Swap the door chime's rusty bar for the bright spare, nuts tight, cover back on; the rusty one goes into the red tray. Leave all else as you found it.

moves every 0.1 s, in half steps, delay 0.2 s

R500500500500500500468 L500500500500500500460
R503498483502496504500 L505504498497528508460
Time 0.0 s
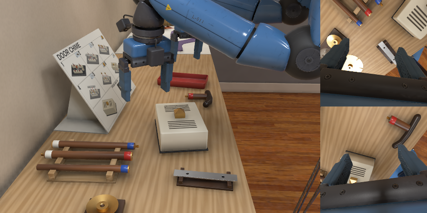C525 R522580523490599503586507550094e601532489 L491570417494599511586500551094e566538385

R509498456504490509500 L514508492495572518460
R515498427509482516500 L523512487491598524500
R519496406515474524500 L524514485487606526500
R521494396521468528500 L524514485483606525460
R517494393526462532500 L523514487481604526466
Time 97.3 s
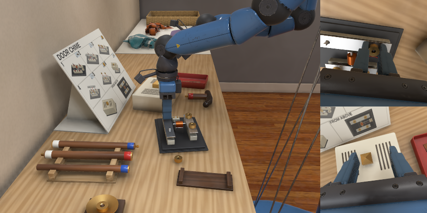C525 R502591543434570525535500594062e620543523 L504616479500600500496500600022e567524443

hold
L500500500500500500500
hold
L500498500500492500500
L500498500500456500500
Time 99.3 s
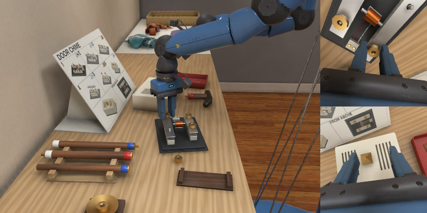C525 R502591543434571525535500594062e620543523 L504617479500600500414500449028e567523443

L500498500500394500500
L500500500500394500500
L502500499500394500500
L500498500500394500500
L500500500500394500500
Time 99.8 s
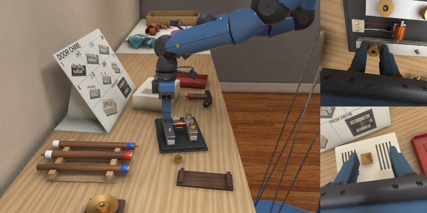C525 R502591543434571525535500594062e620543523 L504617479500600500508500400028e567523443

L500500500500394500500
L500500500500394500500
L500500500500394500500
L500498500500394500500
L500498500500394500500
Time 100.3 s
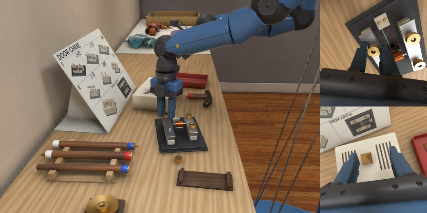C525 R502591543434571525535500594062e620543523 L504617479500600500589500454028e567523443

L502500499500394500500
L502500499500402500500
L500500500498440501500
L500500500498480501500
hold
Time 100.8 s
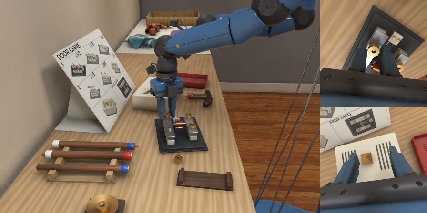C525 R502591543434571525535500594062e620543523 L504616478500600501587499549028e567523443

L500500500500500500472
hold
L500498500
hold
hold
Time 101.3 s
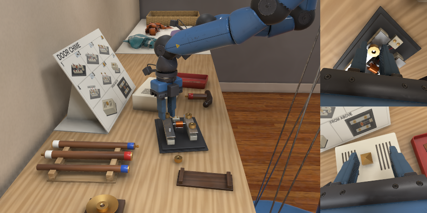C525 R502591543434571525535500594062e620543523 L504617479500600500582500557023e567523443

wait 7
L502498499500544500500
L502498499500590500500
L502498499502606499500
L502498499502606499500
L502498499500606500500
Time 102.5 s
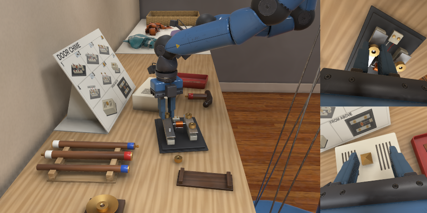C525 R502591543434571525535500594062e620543523 L504617479500600500596500526022e567523443

L502498499500606500500
L502498499500606500500
L502498499500606500500
L502498499500606500500
L502498499500606500500
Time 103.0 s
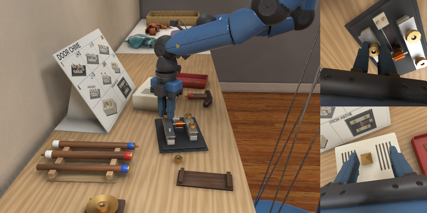C525 R502591543434571525535500594062e620543523 L504617479500600500574500432022e567523443

L502498499500606500500
L502498499500606500500
L502498499500606500500
L504498498500606500500
L504498498500606500500
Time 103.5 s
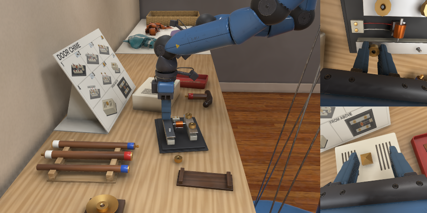C525 R502591543434571525535500594062e620543523 L504617479500600500482500402022e567523443

L502498499500606500500
L502498499500606500500
L501498497500606500500
L501498497500606500500
L501498497500606500500
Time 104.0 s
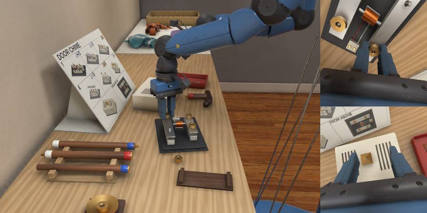C525 R502591543434571525535500594062e620543523 L504617479500600500407500463022e567523443

L501498497500606500500
L501498497500606500500
L501498497500606500500
L501498497500606500500
L501498497500604500500
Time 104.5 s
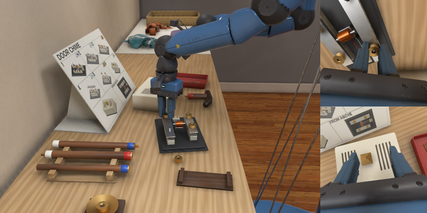C525 R502591543434571525535500594062e620543523 L504617479500600500419500559022e567523443

L501498497500606500500
L501498497500606500500
L501498497500598500510
L500498500500562500506
hold
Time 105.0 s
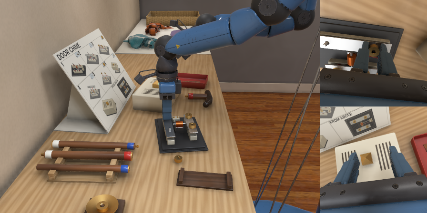C525 R502591543434571525535500594062e620543523 L504617479500600500507500600022e567523443

hold
hold
L502498499
hold
hold
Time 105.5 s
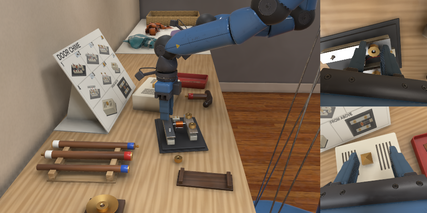C525 R502591542434571525535500594062e620543523 L504617479500600500533500594032e567523443

L500500500500494500500
L500500500500458500500
L500498500500418500500
L500498500500400500500
L500500500500396500500
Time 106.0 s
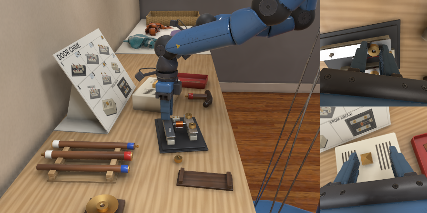C525 R502591543434571525535500594062e620543523 L504617479500600500520500598028e567523443

L500500500500398500500
L500500500500396500500
L500500500500396500500
L502500499500398500500
L502498499500398500500
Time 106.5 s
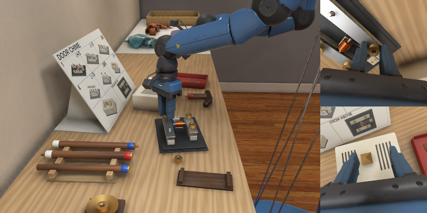C525 R502591543434571525535500594062e620543523 L504617479500600500431500572028e567524443

L500498500499396498500
L498498501499396498500
L500500500500398500500
L502500499498398501500
L500500500500398500500
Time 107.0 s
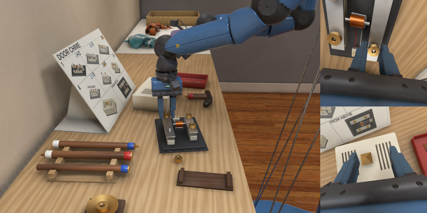C525 R502591543434570525535500594062e620543523 L504616479500600500400500492028e567523443

L500498500500396500500
L502500499500404500500
L500500500500442500500
L500500500500480500500
hold
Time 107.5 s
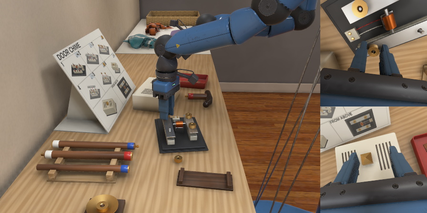C525 R502591543434571525535500594062e620543523 L504616479500600500458500409028e567523443

L502500499500500500472
hold
hold
hold
L500498500500508500500
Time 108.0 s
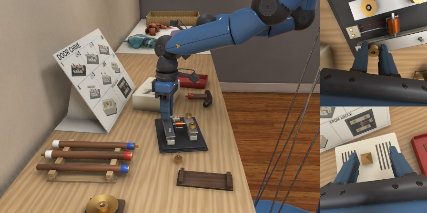C525 R502591543434571525535500594062e620543523 L504617478500600500467500406022e567523443

L500498500500542500500
L500498500500580500500
L500500500500596500500
L500500500500600500500
L500500500500600500500
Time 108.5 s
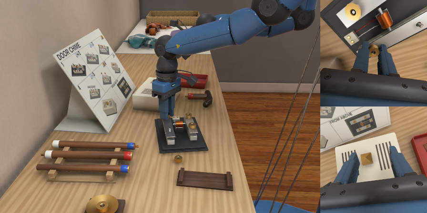C525 R502591543434571525535500594062e620543523 L504617478500600500432500427022e567524443

L500500500500600500500
L501500502500600500500
L501500502500600500500
L503500501500600500500
L503500501500600500500
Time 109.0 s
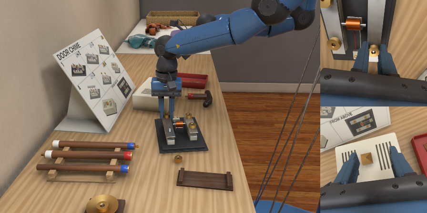C525 R502591542434571525535500594062e620543523 L504617478500600500401500513022e567523443

L503500501500600500500
L503500501500600500500
L502500499500602500500
L502500499500594500500
L502500499500558500500
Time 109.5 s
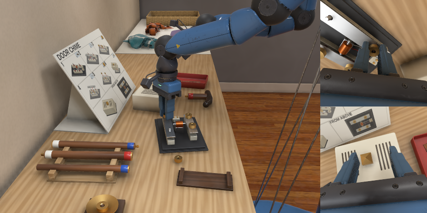C525 R502591543434571525535500594062e620543523 L504617479500600500445500584021e567523443

L500500500500522500500
L499500498
hold
L499500498500502500511
hold
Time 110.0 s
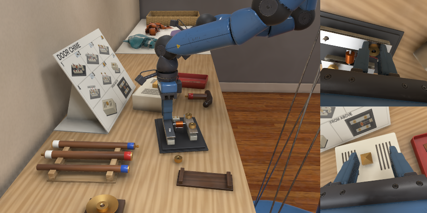C525 R502591543434570525535500594062e620543523 L504617479500600500487500599021e567524443

hold
hold
hold
hold
L501494502
L501474502
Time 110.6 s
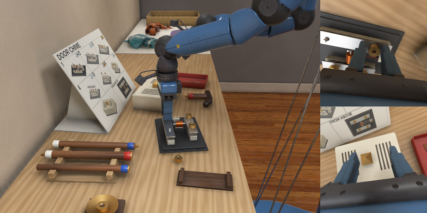C525 R502591543434571525535500594062e620543523 L504617478500600500487500599032e567524443

L502456495500494500500
L504456476500462500500
L507468457500426500500
L507484444500408500500
L509498437499400498500
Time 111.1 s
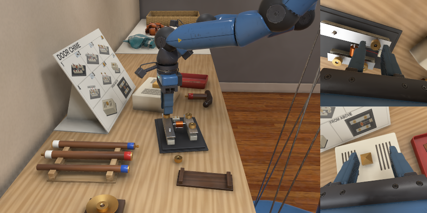C525 R502591543434571525535500594062e620543523 L505609476499600500475500597032e572528439

L509504434499396498500
L509502434500394500500
L510502436500394500500
L510504436499392498500
L510504436500390500500
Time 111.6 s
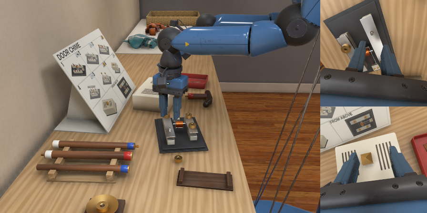C525 R502591543434571525535500594062e620543523 L507608459500600500407500537032e580534430

L509502434498390501500
L509502434499394498500
L509504437500396500500
L510512440500396500500
L508520446500398500500
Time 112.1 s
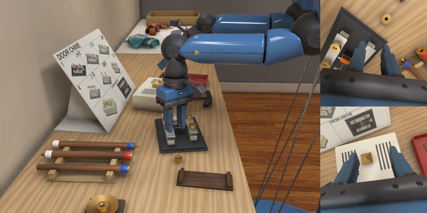C525 R502591543434570525535500594062e620543523 L509608441500600500421500439032e586537423

L506534464499404498500
L502542486497416499500
L498528496498448501500
hold
L501500502500498500500
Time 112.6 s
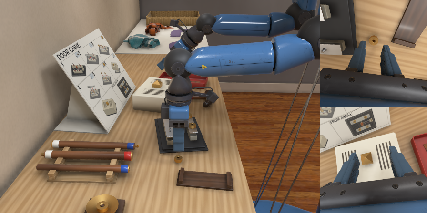C525 R502591542434570525535500594062e620543523 L511616430500600500501500400032e588538419

hold
L502502499
L502520499500504500500
L500540500
L500544500500504500500
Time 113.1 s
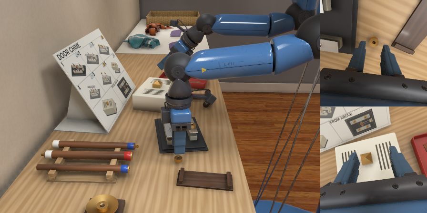C525 R502591543434571525535500594062e620543523 L511617430500600500509500400032e588538419

L500536500
L500522500
hold
hold
L500498500501500502467
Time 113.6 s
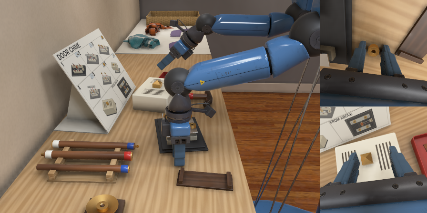C525 R502591543434571525535500594062e620543523 L511627430501600500506500400032e584537420

hold
hold
hold
hold
hold
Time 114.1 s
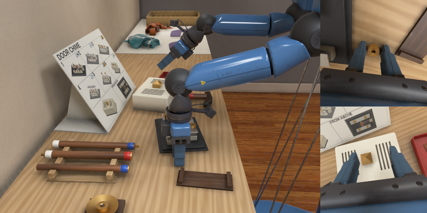C525 R502591543434571525535500594062e620543523 L511627430500600500506500400032e584537420

hold
hold
L500480500
L500460500500494500500
L502452499499466498500
L501452502499438498500
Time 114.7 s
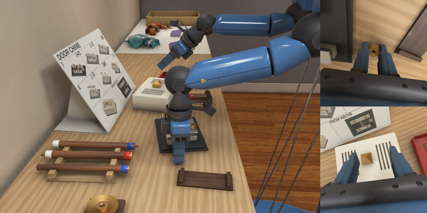C525 R502591543434571525535500594062e620543523 L511624430500600500506500400022e585537420

L499452507500420500500
L497454512500408500500
L496462524500402500500
L493472534500398500500
L492484541500394500500
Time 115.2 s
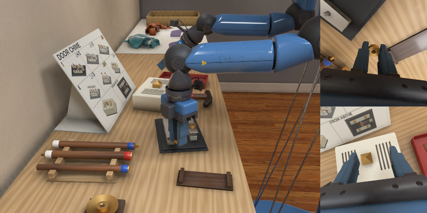C525 R502591543434570525535500594062e620543523 L511611432500600500568500427022e589539419

L490492546500392500500
L491498548500392500500
L491500548501394502500
L493502547501398502500
L490500546500404500500
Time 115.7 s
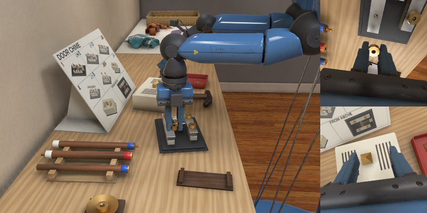C525 R502591543434571525535500594062e620543523 L509608444500600500598500519022e585537423

L492500545502412499500
L492500541501424502500
L496500524500456500500
L500498509500486500500
hold
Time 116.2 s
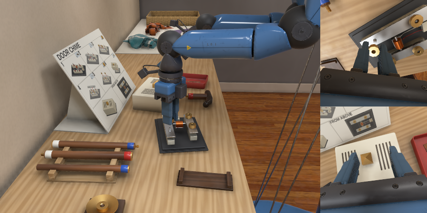C525 R502591543434571525535500594062e620543523 L506609456500600500555500584022e580535428

L501500497
L499502498
L499514498
L499526498
L500526500
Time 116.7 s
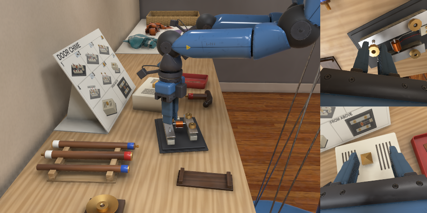C525 R502591543434570525535500594062e620543523 L506609456500600500553500585022e580534429

L500520500
L502516499
L502514499
L502508499
hold
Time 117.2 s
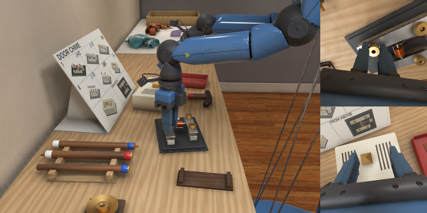C525 R502591543434571525535500594062e620543523 L506615456500600500553500585022e578533429

L502502499
hold
L502502499500506500500
L502502499500546500500
L502502499500588500500
L502502499500606500500
L502502499500610500500
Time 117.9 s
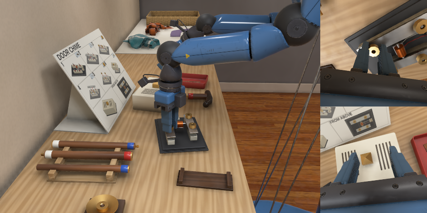C525 R502591543434571525535500594062e620543523 L506616456500600500564500577022e578533429

L502502499500612500500
L502502499500612500500
L502502499500612500500
L502502499500610500500
L502502499500610500500
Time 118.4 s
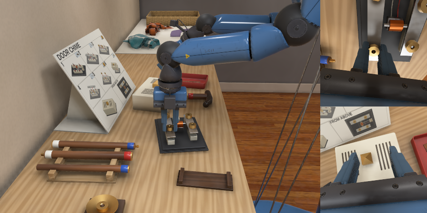C525 R502591543434571525535500594062e620543523 L506616456500600500600500495022e578533429

L502502499500612500500
L502502499500612500500
L502502499500610500500
L502502499500610500500
L502502499500612500500
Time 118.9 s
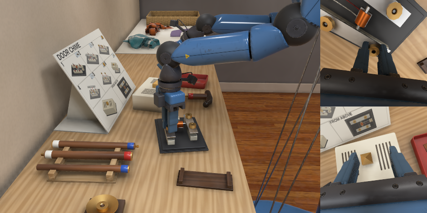C525 R502591543434571525535500594062e620543523 L506616456500600500546500411022e578533429

L502502499500612500500
L502502499500610500500
L502502499500612500500
L502502499500612500500
L502502499500612500500
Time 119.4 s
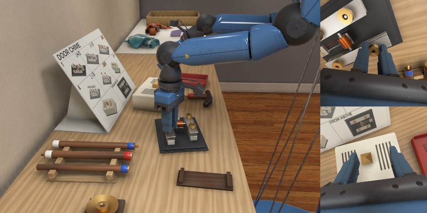C525 R502591543434571525535500594062e620543523 L506616456500600500438500422022e578533430

L502502499500612500500
L502502499500612500500
L502502499500610500500
L501502497500610500500
L501502497500610500500
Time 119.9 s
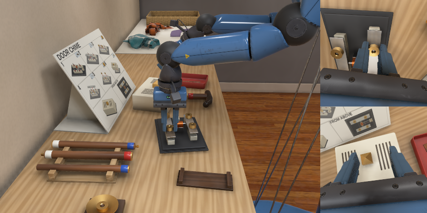C525 R502591543434571525535500594062e620543523 L506616456500600500401500515022e578533430

L502502499500610500500
L502502499500612500500
L502502499500612500500
L502502499500604500510
L502502499500566500506
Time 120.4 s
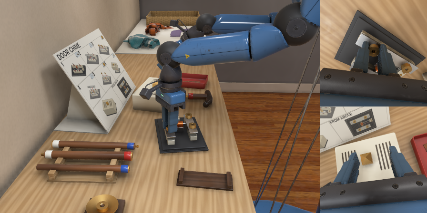C525 R502591543434571525535500594062e620543523 L506616456500600500463500593022e578533430

hold
hold
hold
hold
L498498501500494500500
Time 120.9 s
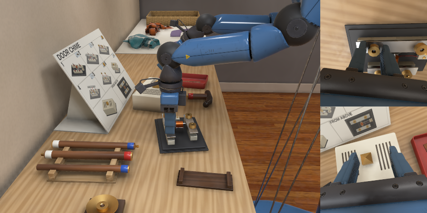C525 R502591543434571525535500594062e620543523 L506617456500600500512500599028e578533429

L500500500500456500500
L500500500500416500500
L500500500500398500500
L500498500500394500500
L500498500500394500500
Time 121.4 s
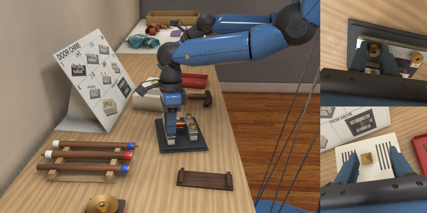C525 R502591543434571525535500594062e620543523 L506617456500600500479500598028e578533429

L500500500500394500500
L500500500500394500500
L500500500500394500500
L502498499500394500500
L502498499500394500500
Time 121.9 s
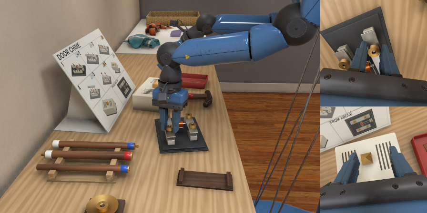C525 R502591543434571525535500594062e620543523 L506617456500600500410500544028e578533429

L500500500500394500500
L500500500500394500500
L500498500500394500500
L500500500500394500500
L500500500500394500500
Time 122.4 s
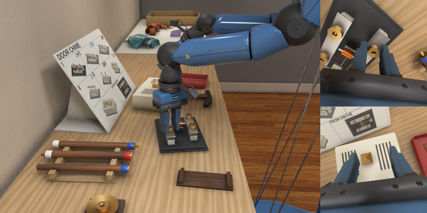C525 R502591543434571525535500594062e620543523 L506616456500600500421500439028e578533429

L500498500500394500500
L500498500500394500500
L500500500500396500500
L500500500500396500500
L500500500500394500500
